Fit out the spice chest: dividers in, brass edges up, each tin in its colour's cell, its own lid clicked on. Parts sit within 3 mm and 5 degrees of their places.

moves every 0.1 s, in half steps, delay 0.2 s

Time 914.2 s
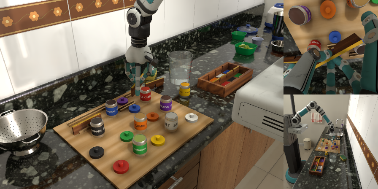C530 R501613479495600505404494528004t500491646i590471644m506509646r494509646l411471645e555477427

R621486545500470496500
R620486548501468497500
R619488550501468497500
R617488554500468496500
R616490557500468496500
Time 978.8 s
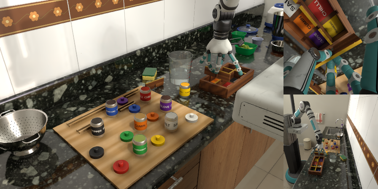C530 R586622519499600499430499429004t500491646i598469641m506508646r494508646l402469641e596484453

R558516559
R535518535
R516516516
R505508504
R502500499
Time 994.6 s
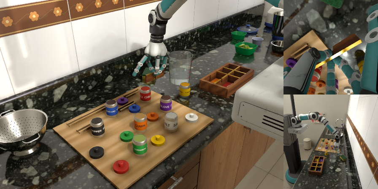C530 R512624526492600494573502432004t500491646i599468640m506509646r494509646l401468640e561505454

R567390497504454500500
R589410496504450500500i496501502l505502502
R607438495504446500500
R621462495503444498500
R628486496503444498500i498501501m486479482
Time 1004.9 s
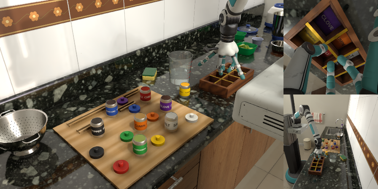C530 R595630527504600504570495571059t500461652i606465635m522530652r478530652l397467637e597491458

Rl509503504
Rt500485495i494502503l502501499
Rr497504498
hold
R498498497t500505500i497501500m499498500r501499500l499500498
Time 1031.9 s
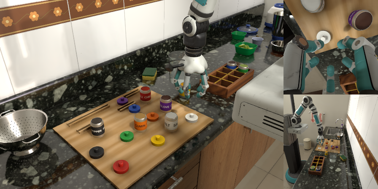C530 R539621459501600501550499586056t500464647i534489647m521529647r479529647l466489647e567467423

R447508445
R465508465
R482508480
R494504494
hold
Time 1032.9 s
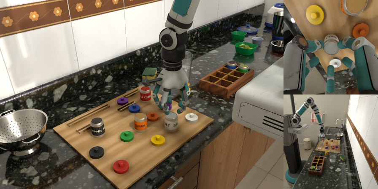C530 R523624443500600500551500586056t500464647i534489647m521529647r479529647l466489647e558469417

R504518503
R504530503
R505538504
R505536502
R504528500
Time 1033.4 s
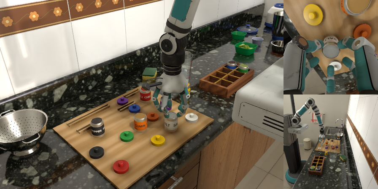C530 R523629443500600500551500586056t500464647i534489647m521529647r479529647l466489647e556472419

R502518499
R503510501
hold
hold
hold
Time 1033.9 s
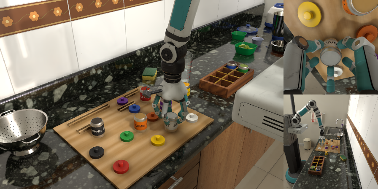C530 R524635443500600500551500586056t500464647i534489647m521529647r479529647l466489647e552477422

R502500499t500504500i497501500m498497500r503496500l504501500
Rt500506500i493502500m496494500r504495500l505502500
Rm497496500l505502500
Rt500506500m497496500r504495500l505502500
Rt500501500i499500500m500499500r501499500l505502500
Rt500504498i494502498m496495498r504494497l506502498
R504490500t500508496i488504495m492490495r507489494l511503495
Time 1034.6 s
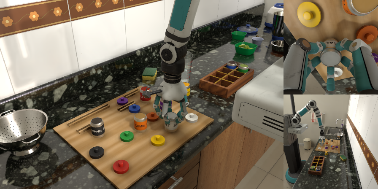C530 R524635443500600500551500586045t500470647i529490647m518525647r482525648l471491647e551477422

R504480500t500512495i483506492m489486492r510486492l515504492
R508468507
R514462517500502500500m491487493
R531464535
R545470557500502500500
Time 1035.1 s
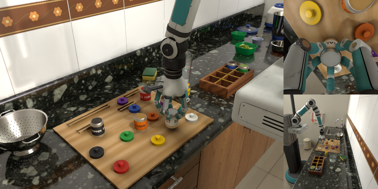C530 R525629445500600500551500586042t500470647i528491646m517524646r483523646l472491646e556473421

R560474576500504500500
R570478589500506500500
R575482594500506500500
R577484597502504499500
R579488598502506499500
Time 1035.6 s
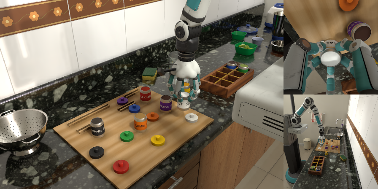C530 R541623466500600499555501584042t500470647i528491646m517524646r483523646l472491646e569470429

R578488599502506499500
R578490599502506499500
R577492597502506499500
R577494597500508500500
R577494597500508500500
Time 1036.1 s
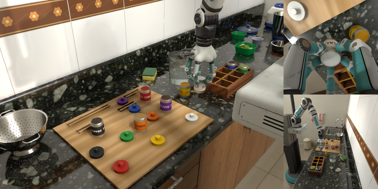C530 R562620494500600500560500580042t500470647i528491646m517524646r483523646l472491646e582473440

R578494599502506499500
R577496597502506499500
R577498597502506499500
R576498595502506499500
R575498594
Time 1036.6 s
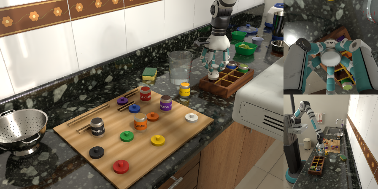C530 R584620521499600499565501576042t500470647i528491646m517524646r483523646l472491646e593483452

R570502589502504499500
R560504574502504499500
R545506557502504499500
R529506536
R517508518
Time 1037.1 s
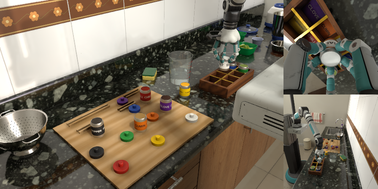C530 R601621544500600499568501574042t500470647i528491646m517524646r483523646l472491646e602498462

R508504507
hold
hold
hold
Ri484505493r510488494l514505494
hold
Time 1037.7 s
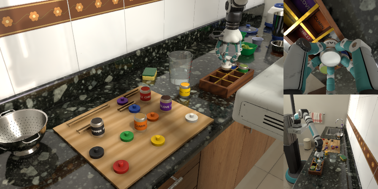C530 R604623547500600500568500573042t500470647i528491646m517524646r483523646l472491646e603501463

R495496496
hold
hold
hold
R500506496t500510496i486505494m492489495r508489495l512503495
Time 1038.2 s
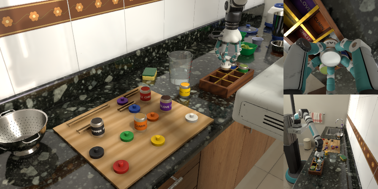C530 R603623547500600500568500573043t500470647i528491646m517524646r483524647l472491646e603501463

R500516496t500508497i489504495m494491496r506492496l510502496
R498530497t500506498i491503496m495493497r505493497l508502497
R498538497t500505498i492503497m496494497r504494498l506501498
R497536495i493502497r504495498l505501498
R498528497t500504498i494502497m497495498r503496498l504501498
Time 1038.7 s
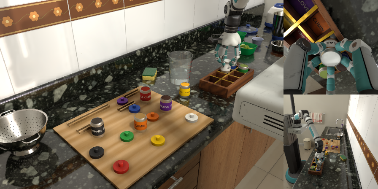C530 R603629546500600500568500573043t500470647i528491647m518524647r483524647l472491647e603505465

R501518497i494502498m497496498
R501508497i495502498r503497498
Rt500504499l504501499
Rt500503499m498496498
Rl503501499
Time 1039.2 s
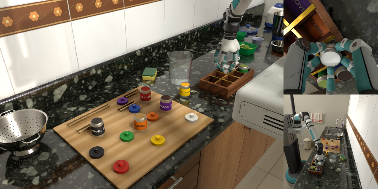C530 R603634546500600500568500573044t500470646i529491646m518524647r482525647l471491646e603508466

R501498497
Rm498496499r502497499
hold
Ri495501498
R501496497499500498500
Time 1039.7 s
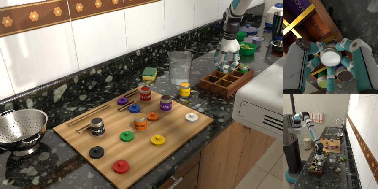C530 R603635546500600500568500573045t500470647i529491646m518524647r482525647l471491647e603508466

Rr503497499
R501498497500500500500
hold
hold
R500498496t500502499i498501499m499498499r501498499l502500499
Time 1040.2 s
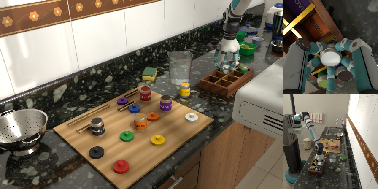C530 R603635546501600499568500573045t500470647i528490646m518524647r482525647l471491647e603508466

Rt500500501i499500500m499500500r499500500l501500500
R499498498t500499500i501500500m500501500l499500500
R499496498m501501500r500501500l499500500
R501488497t500499500i501500500r500501500l499500500
R500478496t500498500i501499500m501501500r499502500l498499500
R495470491t500496500i504499500m503503500r498504500l496499500
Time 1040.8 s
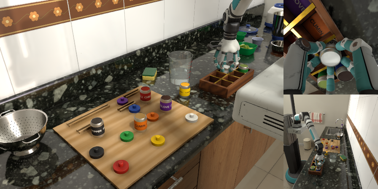C530 R603635546501600499568500573047t500468647i530490647m518526647r481525647l470490647e603509466

R488466482r497504500
R471468464i503499500r498502500l498499500
R457474446500502500500
R439478431m500501500
R426480420
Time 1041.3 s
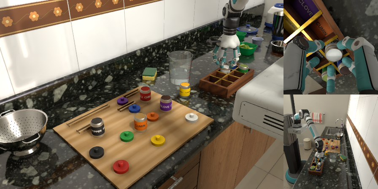C530 R598627541501600500568500573055t500464647i534489647m521528647r479529647l466489647e600497462

R418484413500502500500
R414486411
R412488411498502501500
R410490412498502501500
R408490416498504501500
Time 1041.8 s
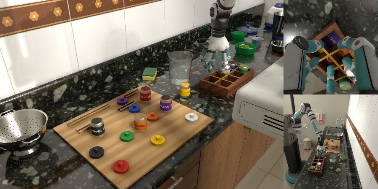C530 R576623518501600500569499572056t500464647i534489647m521529647r479529647l466489647e588483451

R406492417
R407494419501502502500
R405494420501502502500
R405494423498504501500
R403494424
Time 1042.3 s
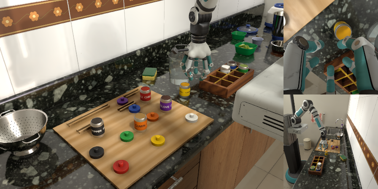C530 R553621498501600500571499570056t500464647i534489647m521529647r479529647l466489647e577477442

R402496426498502501500
R402496426499502503500
R401496429499504503500
R399496430
R399498433500502500500
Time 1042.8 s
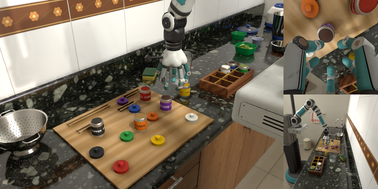C530 R523620475501600500573500568056t500464647i534489647m521529647r479529647l466489647e560475429

R399498433500504500500
R398498435
R397500438499502503500
R395500439499502503500
R395502442499502503500
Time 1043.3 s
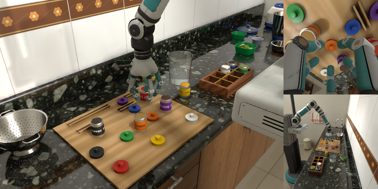C530 R494620456501600500575499566056t500464647i534489647m521529647r479529647l466489647e546480419

R397502445
R401504450498502501500
R415506458
R432506469
R457506480
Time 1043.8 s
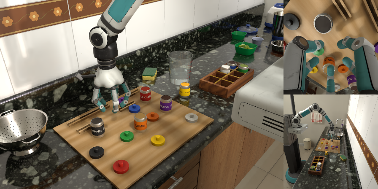C530 R467621442501600500576499564056t500464647i534489647m521529647r479529647l466489647e535489412

R478506489
R493504495
hold
R503498501501502502500
hold
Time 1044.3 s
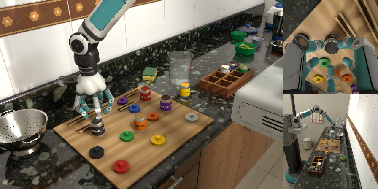C530 R455624437501600500577500564056t500464647i534489647m521529647r479529647l466489647e529496410

R503496501500500500500
hold
hold
hold
hold
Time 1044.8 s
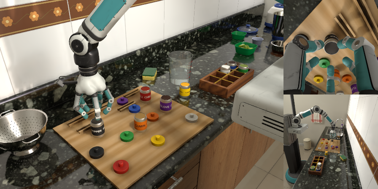C530 R455623437500600500577500564056t500464647i534489647m521529647r479529647l466489647e529496410

R505498502
hold
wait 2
R503506501
R503518501
R504530503
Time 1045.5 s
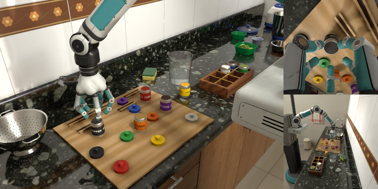C530 R455624437500600500577500564056t500464647i534489647m521529647r479529647l466489647e529496410

R504538503
R503536501
R503528501
R504518500
R504510500
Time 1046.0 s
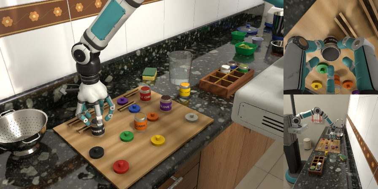C530 R456632438500600500577500564056t500464647i534489647m521529647r479529647l466489647e527501411

hold
hold
R502498499
hold
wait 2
R503498501t500504500i496501500m497497500r503496500l504501500
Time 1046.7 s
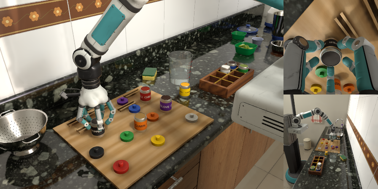C530 R456635438500600500577500564056t500464647i534489647m521529647r479529647l466489647e526503411

Rt500506500i495502500m497495500r504495500l505502500
Ri495502500m497495500r504495500l505502500
Rt500506500i495502500m497495500r504495500l506502500
Rt500503500i495502500m496495500r503495500l506502500
Rt500503498i496501498m497496498r503495497l504501498
R503490501t500507496i490503495m494491495r507491494l509503495
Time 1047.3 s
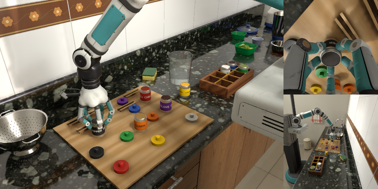C530 R456635438500600500577500564045t500470647i529490647m518525647r482524648l471491647e526503411

R504478500t500512494i485505492m490487492r510487491l515505492
R509460504500502500500i485505493r510487493
R522448511500504500500
R545446528500508500500
R571452541500510500500
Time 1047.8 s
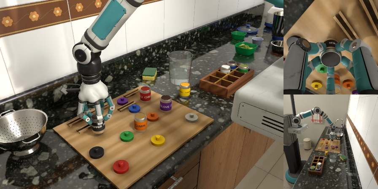C530 R457630438500600500578500563042t500471646i528491646m517524647r483523646l473491646e528500411

R589462554500514500500
R602470560500516500500
R607478564500518500500
R607482564500518500500
R607486564499520498500
